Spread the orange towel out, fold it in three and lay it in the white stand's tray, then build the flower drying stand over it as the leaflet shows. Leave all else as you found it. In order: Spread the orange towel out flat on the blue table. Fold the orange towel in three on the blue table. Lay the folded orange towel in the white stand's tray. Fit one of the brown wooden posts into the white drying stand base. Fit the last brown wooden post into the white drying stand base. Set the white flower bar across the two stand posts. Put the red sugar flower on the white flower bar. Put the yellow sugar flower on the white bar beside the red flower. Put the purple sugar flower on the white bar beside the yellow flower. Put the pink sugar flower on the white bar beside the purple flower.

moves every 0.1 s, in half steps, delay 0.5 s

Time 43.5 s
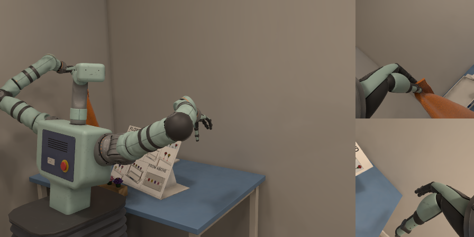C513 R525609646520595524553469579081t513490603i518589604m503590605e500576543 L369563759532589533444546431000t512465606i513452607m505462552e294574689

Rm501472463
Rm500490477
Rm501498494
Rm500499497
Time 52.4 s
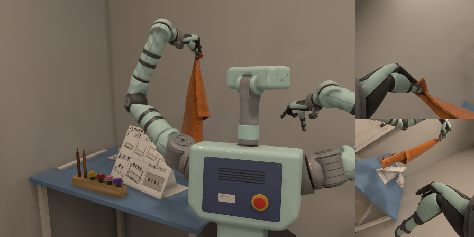C513 R606588606495589546430464562060t513489603i513588604m505536563e688584548 L519525639533582547432555452000t512465606i513452607m505462552e458568612

B544478565
B539480557
B533483548
B526486539
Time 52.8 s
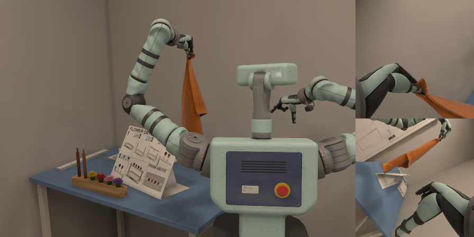C513 R603588636484589543418464545060t513489603i513588604m505536563e695584598 L510525647521582553445555437000t512465606i513452607m505462552e457568606

B518490528
B510494516
hold
hold
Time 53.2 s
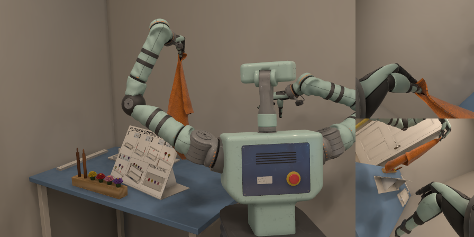C513 R595588659476589539411464528060t513489603i513588604m505536563e694584637 L502525653511582556458555428000t512465606i513452607m505462552e457568602

hold
hold
hold
hold
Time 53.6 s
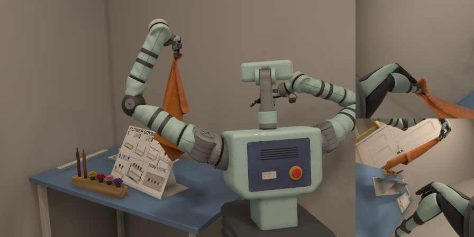C513 R591588668474589537409464521060t513489603i513588604m505536563e692584649 L498525654506582557463555425000t512465606i513452607m505462552e458568601

hold
hold
hold
hold
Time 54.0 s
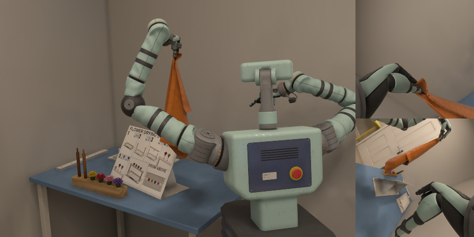C513 R591588666474589538409464521060t513489603i513588604m505536563e692584649 L498525653507582557463555425000t512465606i513452607m505462552e458568601

hold
hold
hold
hold
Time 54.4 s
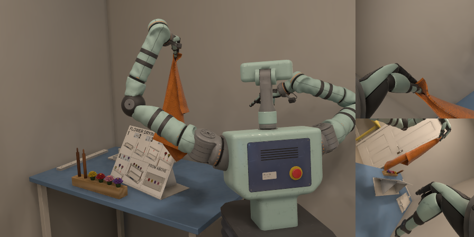C513 R591588667474589537409464521060t513489603i513588604m505536563e692584649 L498525654507582557463555425000t512465606i513452607m505462552e458568601

hold
hold
hold
hold
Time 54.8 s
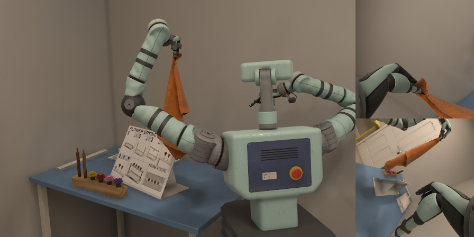C513 R591588667474589537409464522060t513489603i513588604m505536563e692584649 L498525654507582557463555425000t512465606i513452607m505462552e458568601

hold
hold
hold
hold
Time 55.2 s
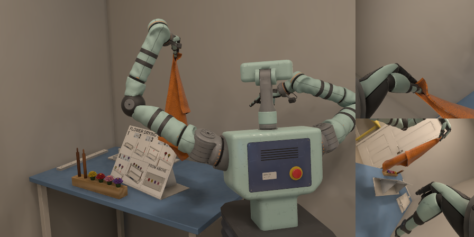C513 R591588667474589538409464521060t513489603i513588604m505536563e692584649 L498525654507582557463555425000t512465606i513452607m505462552e458568601

hold
hold
hold
hold
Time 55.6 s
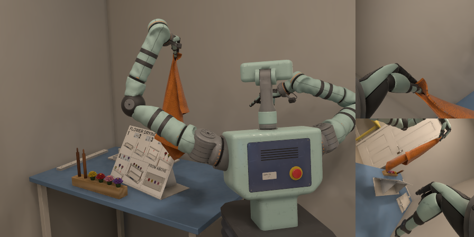C513 R591588667474589537409464521060t513489603i513588604m505536563e692584649 L498525654507582557463555425000t512465606i513452607m505462552e458568601

hold
hold
hold
hold
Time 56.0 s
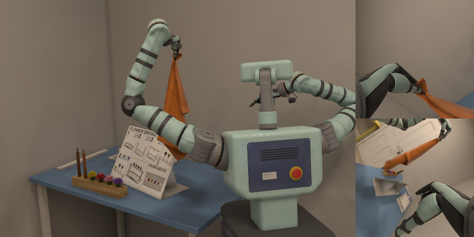C513 R591588667474589538409464521060t513489603i513588604m505536563e692584649 L498525654507582557463555425000t512465606i513452607m505462552e458568601

hold
hold
hold
hold
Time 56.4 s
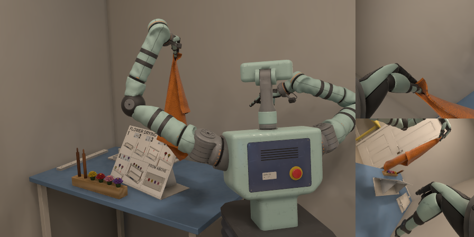C513 R591588667474589538409464521060t513489603i513588604m505536563e692584649 L498525654507582557463555425000t512465606i513452607m505462552e458568601

hold
hold
hold
hold
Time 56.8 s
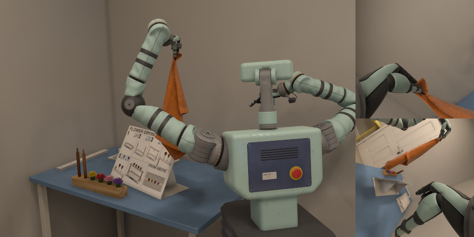C513 R591588667474589538409464521060t513489603i513588604m505536563e692584649 L498525654507582557463555425000t512465606i513452607m505462552e458568601

hold
hold
hold
hold
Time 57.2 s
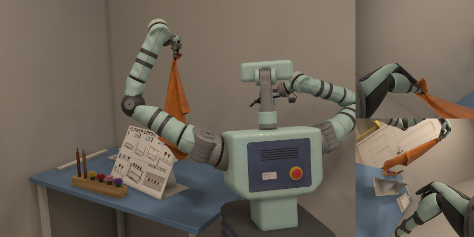C513 R591588667474589538409464521060t513489603i513588604m505536563e692584649 L498525654507582557463555425000t512465606i513452607m505462552e458568601

hold
hold
hold
hold
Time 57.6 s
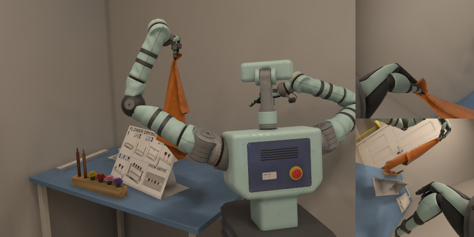C513 R591588667474589538409464521060t513489603i513588604m505536563e692584649 L498525654507582557463555425000t512465606i513452607m505462552e458568601

hold
hold
hold
hold
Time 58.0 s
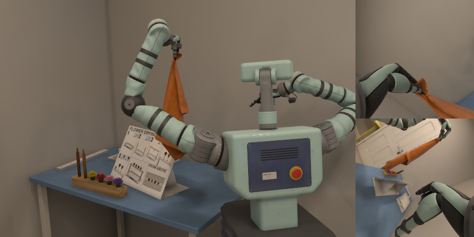C513 R591588667474589538409464521060t513489603i513588604m505536563e692584649 L498525654507582557463555425000t512465606i513452607m505462552e458568601

hold
hold
hold
hold
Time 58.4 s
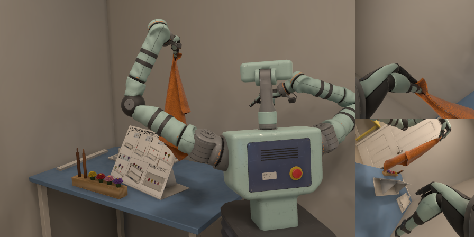C513 R591588667474589538409464521060t513489603i513588604m505536563e692584649 L498525654507582557463555425000t512465606i513452607m505462552e458568601

hold
hold
hold
hold
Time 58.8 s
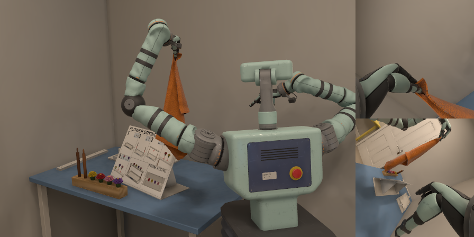C513 R591588667474589538409464521060t513489603i513588604m505536563e692584649 L498525654507582557463555425000t512465606i513452607m505462552e458568601

hold
hold
hold
hold
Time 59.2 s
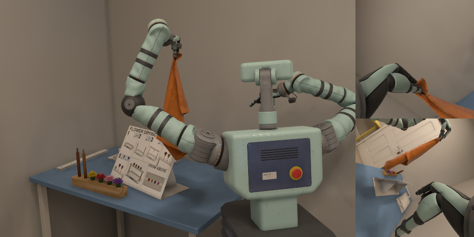C513 R591588667474589538409464521060t513489603i513588604m505536563e692584649 L498525654507582557463555425000t512465606i513452607m505462552e458568601

hold
hold
hold
hold
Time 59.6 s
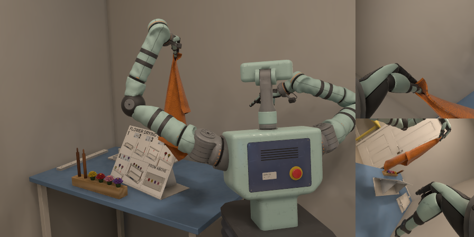C513 R591588667474589538409464521060t513489603i513588604m505536563e692584649 L498525654507582557463555425000t512465606i513452607m505462552e458568601

hold
hold
hold
hold
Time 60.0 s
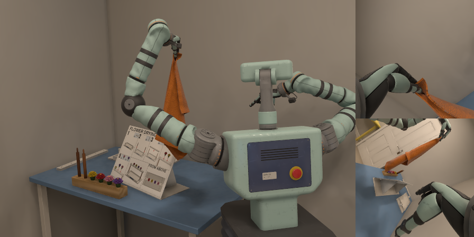C513 R591588667474589538409464521060t513489603i513588604m505536563e692584649 L498525654507582557463555425000t512465606i513452607m505462552e458568601

hold
hold
hold
hold
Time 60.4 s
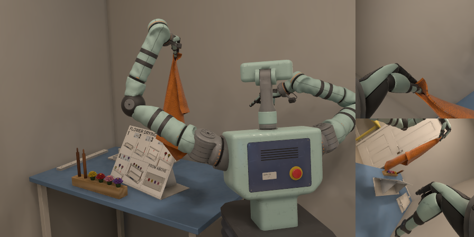C513 R591588667474589538409464521060t513489603i513588604m505536563e692584649 L498525654507582557463555425000t512465606i513452607m505462552e458568601

hold
hold
hold
hold
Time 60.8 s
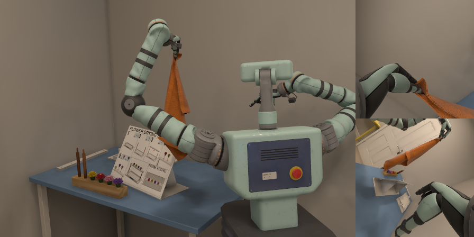C513 R591588667474589538409464521060t513489603i513588604m505536563e692584649 L498525654507582557463555425000t512465606i513452607m505462552e458568601

hold
hold
hold
hold
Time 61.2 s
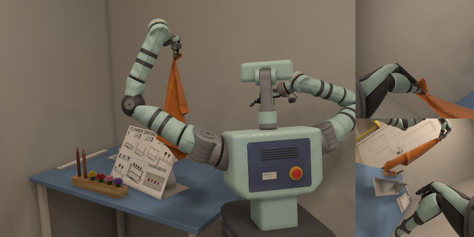C513 R591588667474589538409464521060t513489603i513588604m505536563e692584649 L498525654507582557463555425000t512465606i513452607m505462552e458568601

hold
hold
hold
hold
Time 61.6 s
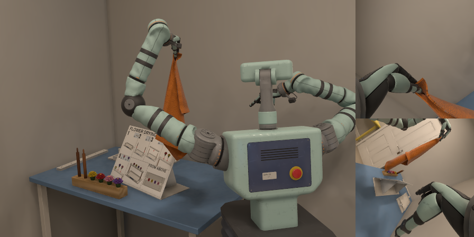C513 R591588667474589538409464521060t513489603i513588604m505536563e692584649 L498525654507582557463555425000t512465606i513452607m505462552e458568601

hold
hold
hold
hold
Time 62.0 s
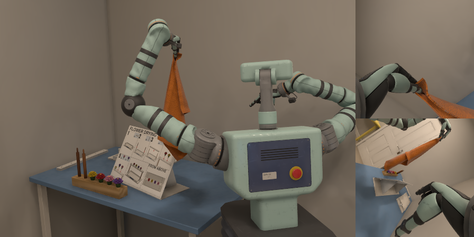C513 R591588667474589538409464521060t513489603i513588604m505536563e692584649 L498525654507582557463555425000t512465606i513452607m505462552e458568601

hold
hold
hold
hold
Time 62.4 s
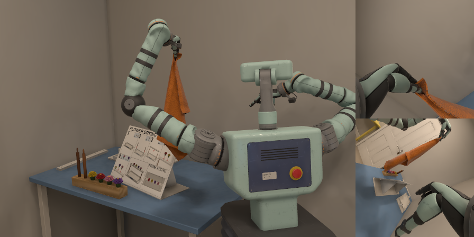C513 R591588667474589538409464521060t513489603i513588604m505536563e692584649 L498525654507582557463555425000t512465606i513452607m505462552e458568601

hold
hold
hold
hold
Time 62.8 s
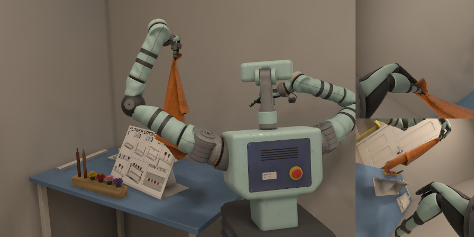C513 R591588667474589538409464521060t513489603i513588604m505536563e692584649 L498525654507582557463555425000t512465606i513452607m505462552e458568601

hold
hold
hold
hold
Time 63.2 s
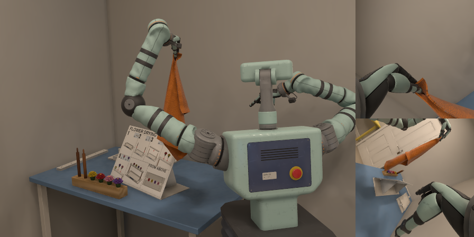C513 R591588667474589538409464521060t513489603i513588604m505536563e692584649 L498525654507582557463555425000t512465606i513452607m505462552e458568601

hold
hold
hold
hold
